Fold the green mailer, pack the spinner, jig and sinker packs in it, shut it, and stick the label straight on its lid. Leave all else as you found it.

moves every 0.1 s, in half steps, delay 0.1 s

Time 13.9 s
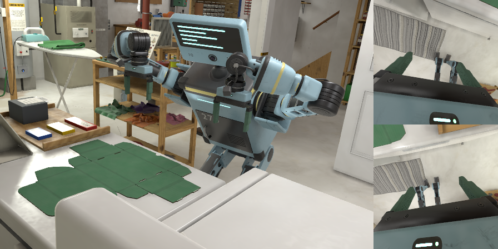C519 R456595601500600499421500561110e426564669 L544601542500600500421500561110e617568532

hold
R500496500e498504495 L500496500
R500484500e494516486 L500484500e491510491
R502470501e493514479 L502470501e487512487
R500458500499500502500e495504478 L502460501e485500490
R500448500e500494478 L500448500499500502500e483486494
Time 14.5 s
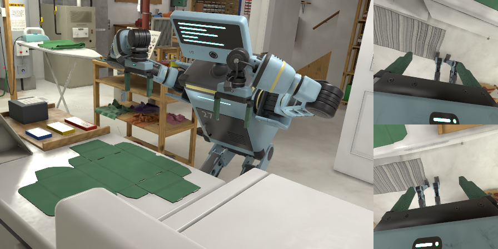C519 R457590601500600499421500561110e425566666 L544596542500600500421500561110e616569530

R499448502e504482484 L500446500e484482496
R500456500e504474493 L500456500e489478499
R500462500e505468498 L500462500e491476500
R500468500e504468502 L500468500e493478501
R500466500e504466502 L500466500e493478501
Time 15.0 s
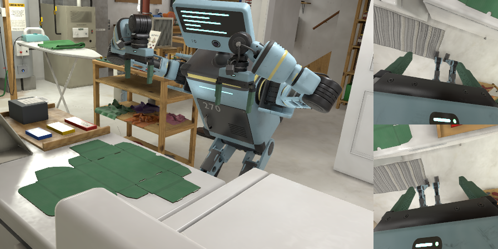C519 R457577602499600499421500561110e426560663 L544584542499600499421500561110e612564530

R500464500e503462504 L500464500e495474502
R500456500e504456504 L500458500e496464503
R500456500e504456504 L500456500e500456504
R500456500e505456503 L500456500e499454506
R500460500e505458503 L500460500e500458504
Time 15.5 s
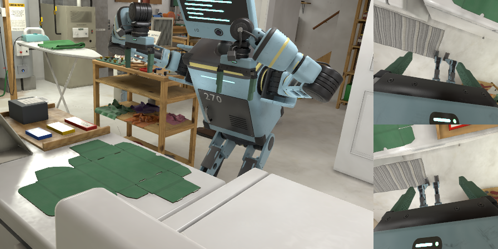C519 R457566602499600499421500561110e427549664 L544573542499600499421500561110e611555530

R499466497e504460504 L499466497e502460505
R499480497501500498500e502472505 L499480497e503470504
R498496499 L501496498501500498500
L500500500
hold
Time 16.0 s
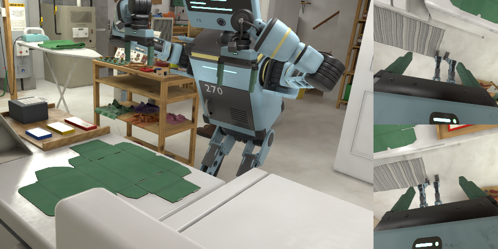C519 R456561601500600499421500561110e428541665 L544567542500600500421500561110e612547531

hold
L500498500
B501500500
B508503499
B521507496
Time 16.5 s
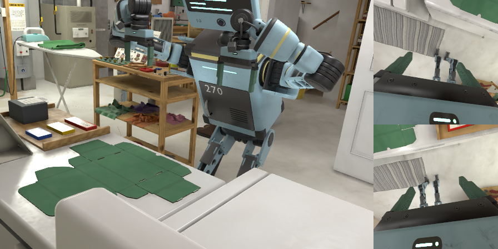C519 R456561601500600499421500561110e428542665 L544567542500600500421500561110e612547531

B535511494
B546515492
B554518491
B557519490
B557518490
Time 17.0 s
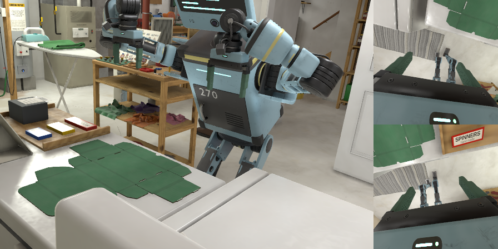C519 R447561582500600499422500563110e421541649 L533567520500600500423500564110e602547511

B552517490
B544514492
B533511494
B520507497
hold
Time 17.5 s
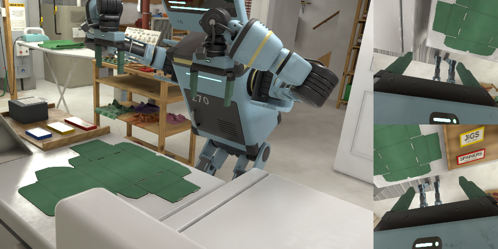C519 R435561561500600500424500565110e411541628 L519567497501600500425500566110e588547484

hold
hold
hold
hold
hold
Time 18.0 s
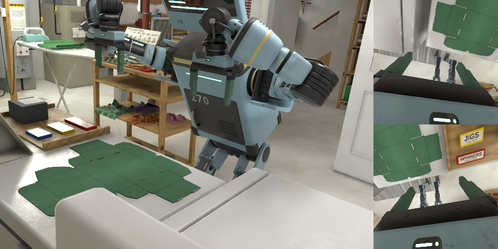C519 R436560562500600499424500565110e411541626 L520567497500600500425500566110e587547482

hold
hold
hold
hold
hold
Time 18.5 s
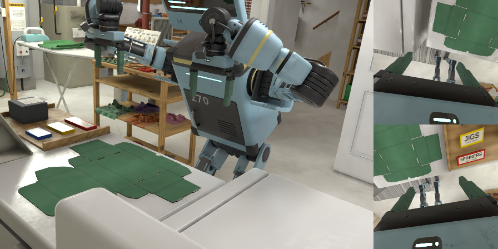C519 R436561561500600499424500565110e411541626 L520567497500600500425500566110e587547482

R503500499
R507502499498500495500
R513504495498500490500
R519504494497502487500
R528504494495502482500e497504505
R535504493495502478500e496506507
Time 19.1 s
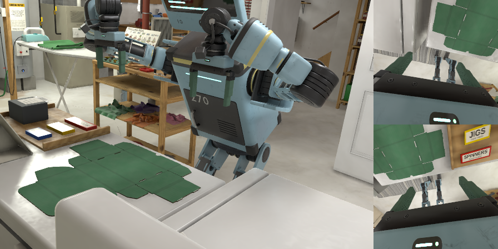C519 R438561560506600498425506566110e411543626 L520567497500600500425500566110e587547482

R540502491495504473500e496508509
R547500490494504468500e495514506
R552496490493506465500e494516508
R558490491495508460500e495516506
R563482489498510454500e495516506
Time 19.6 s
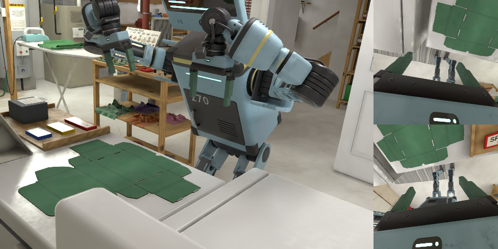C519 R450562558531595492432528567110e409545627 L520567497500600500425500566110e587547482

R563474489498512450500e495518506
R563464489500514446500e494516513
R561456490502516443500e493520514
R557442488504518437500e493522514
R551432487509520433500e493528514
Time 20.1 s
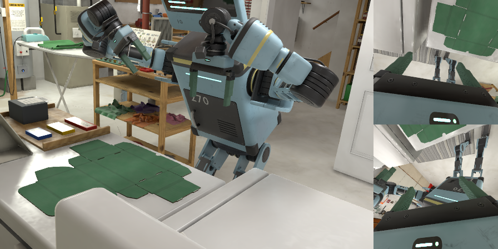C519 R467553555569571485460555574110e408549630 L520567497500600500425500566110e587547482

R539420484514522431500e493524514
R525414481518524428500e495524511
R509406478522526424500e494526517
R491406473527526422500e495526515
R472408466533524420500e496526513
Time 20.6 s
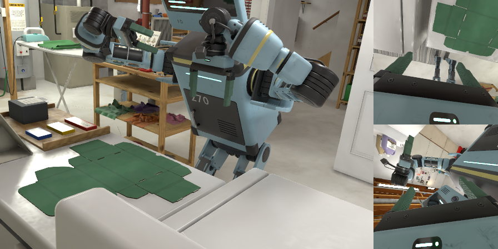C519 R476532550594518473514552584110e406556633 L520567497500600500425500566110e587547482

R452414461536524418500e496524518
R433424456540524415500e496524522
R415440451544524415500
R401462449549522415500
R391484446553520415500e497528523
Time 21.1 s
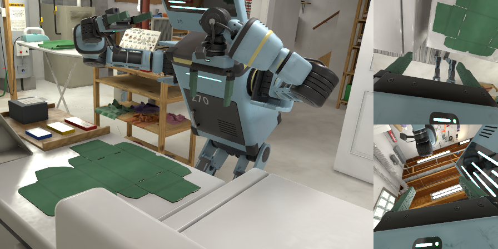C519 R461511540578464448553493585110e405562638 L520567497500600500425500566110e587547482

R385508443556518414500e498522521
R388528447558516415500e499522520
R395548450557514417500e500520513
R409558459556514423500
R424570465558512428500
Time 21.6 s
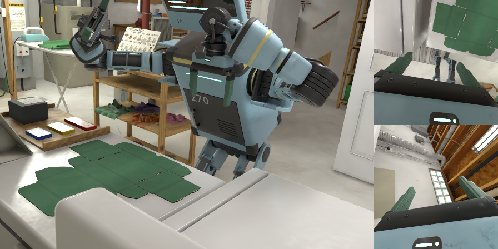C519 R432514526532455417527420553110e405568643 L520567497500600500425500566110e587547482

R441578475557508430500e500508509
R456590485557506434500e500510509
R471596495557506439500e500508509
R484594505555506447500e500504509
R497594514554504453500e500504509
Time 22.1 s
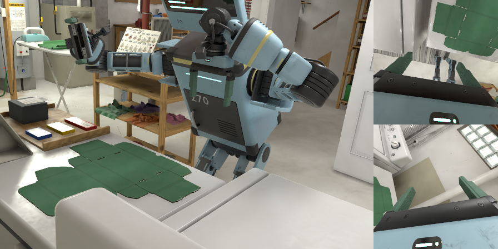C519 R417536520507494400470405504110e405570646 L520567497500600500425500566110e587547482

R506590523554500460500e500502509
R515584532554500462500e500500504
R521578539553498466500e500502504
R528574547549496468500e500502509
R532566554547496472500e500502509
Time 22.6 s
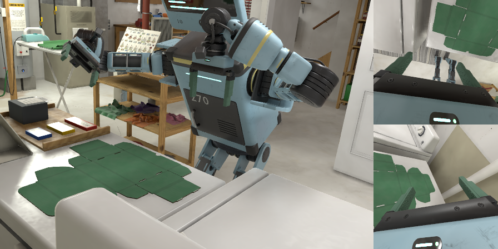C519 R420559527512539409437432462110e405570648 L520567497500600500425500566110e587547482

R534558557546494474500e500502504
R534548557543492477500e500502504
R533540559540492477500e500500504
R533532559538490481500e500500500
R532526558535490484500e500502500
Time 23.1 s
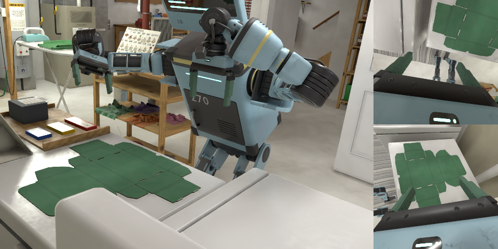C519 R428574542530567432428469438110e405571650 L520567497500600500425500566110e587547482

R529522554531490486500
R523518552528490489500
R521512548525492490500
R517508542522492491500
R515506537519492494500
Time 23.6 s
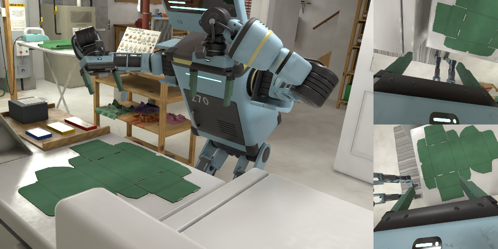C519 R436580557544578455431497428110e405571651 L520567497500600500425500566110e587547482

R512506530516494495500
R508504524513496497500
R505502516510496498500e500506496
R505500509
R503500504503498499500
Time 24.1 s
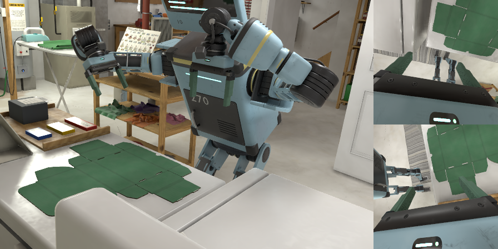C519 R439581565549581469435510425110e405571651 L520567497500600500425500566110e587547482

hold
hold
R509520464500500500490 L488516510500514500470e493496501
R519540429 L477534520498530499500e493494501
R526550412 L473542522498536499500e488494501
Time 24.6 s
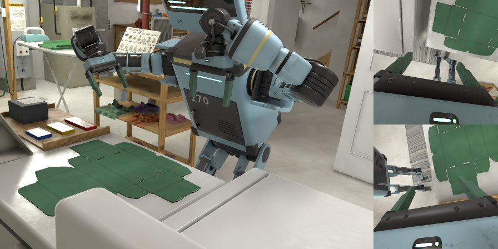C519 R440582563549582470436511424106e405572648 L519568498500600500427500569103e586547482

R525550414 L473540522498536499500e486492502
R524548416498502499500 L474538525498534499500e486490502
R524550416 L474540525498534499500e484494501
R523548413 L472538524499536502500e479498501
R523550413 L473540522500536500500
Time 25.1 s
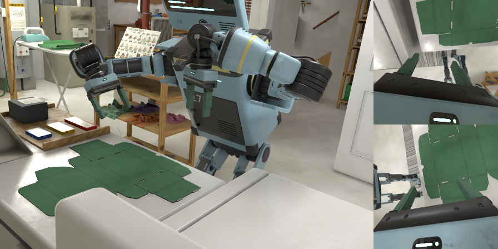C519 R446596540550581470436512424100e408578628 L512579504501600498453503588080e582545483

R525548414 L475540523498534499500
R525548414 L474540525498534499500
R523544418 L475540523497536501500
R519540429 L473540522499536502500
R512524457 L473538522500534500500
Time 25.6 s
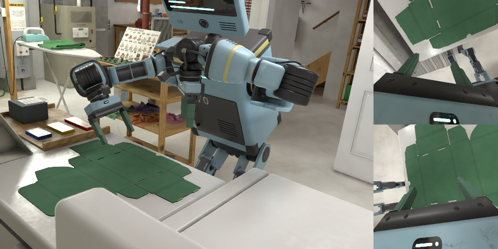C519 R453609517550581470436512424100e416583608 L505590510500600496485504599080e574549482

L472538524498534499500
L472538524497534501500
R497500501 L474540525498534499500
L475540523498534499500
L473540522500536500500e471514505
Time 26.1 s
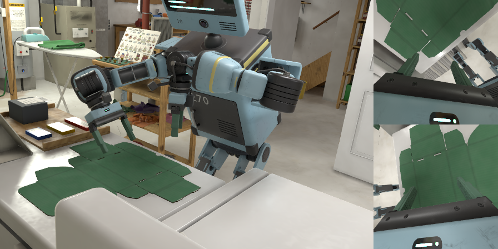C519 R454612512550581470435511425100e419583604 L497601517500600494518505598080e565554483

L473538522499536502500
L472538524497534501500
L474540525498534499500
L476536522498532499500
L485522513500520500500
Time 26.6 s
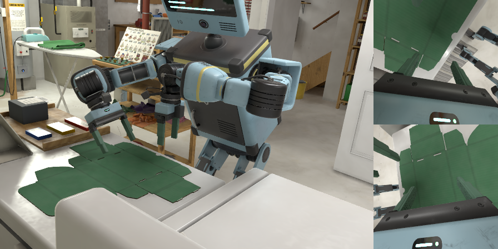C519 R454612511550581470435511425100e419584604 L490611523498600493549506587080e556559485

hold
L500500500
L500500500499500502500
hold
hold
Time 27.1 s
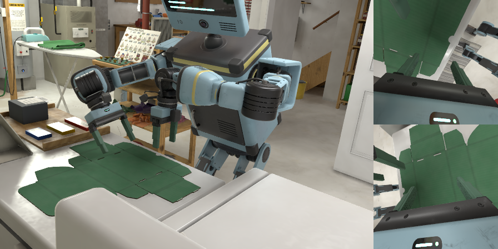C519 R454612511550581470435511425100e419584604 L488614525497600493557507582080e554561486

R501528498 L501528498
R500552496e505520503 L500554496
R500558496e505520503 L499558493
R500542496 L498544495
R501538498 L501534498
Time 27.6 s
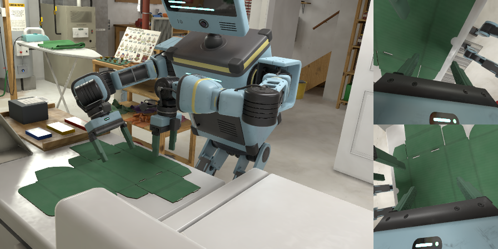C519 R454620511550581470435511425100e419587604 L488623524497600493557507582080e554565486

R500530500 L500524500
R500530500 L500520500
R500530500 L500518500
R500530500 L500512500
hold
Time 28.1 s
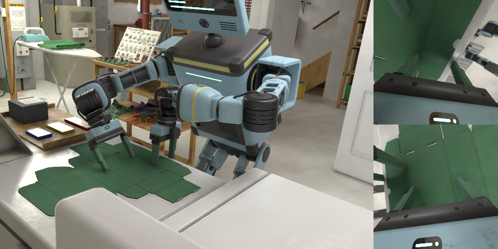C519 R454626510549581468435509424099e420590605 L488630524497600493557507582080e554569486

hold
L497504496
L497504496500500500478
R501526503 L497502496
R503526504 L496502494499498502500
